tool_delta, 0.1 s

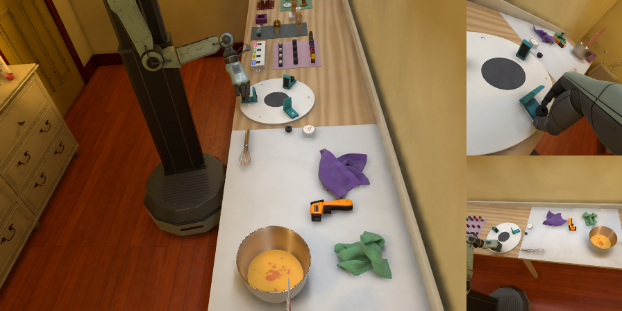R -87 1039 1461, 0 100 0, 30 0 -95, 18, tips 21 30 149, 20 81 151, 8 54 85, -13 51 75. Base. Camera 1074, -10 70 71, 99 14 0

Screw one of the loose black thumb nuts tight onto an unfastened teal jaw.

R500500500500500500497t483504500i515496500m500500500r500500500
